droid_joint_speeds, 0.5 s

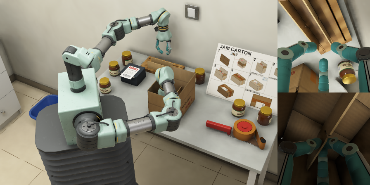R joints 80 -7 -83 82 -141 112 -88, 455 151 63, 7 7 -100, 75 -66 0, 0, tips 0 -12 144, 5 0 145, -4 0 146. L joints 98 60 -91 60 -125 114 11, 538 545 153, 5 -5 -100, 66 75 0, 30, tips 0 23 146, 20 -11 146, -20 -12 146. Torso joints 309. Base. Camera 153 -1205 1380, 8 75 -65, 98 -17 -7

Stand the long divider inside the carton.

[0.00, 0.00, 0.00, -0.01, 0.00, 0.00, 0.00, 0.71, 0.000, 0.000, 0.000, 0.000, 0.000, 0.000, 0.000, 0.000, 0.000, -0.19, 0.03, 0.07, 0.05, 0.06, -0.18, 0.11, 0.81, 0.000, -0.005, -0.001, -0.004, 0.002, -0.001, 0.003, 0.004, -0.001, 0.000, 0.000, 0.000, 0.000]
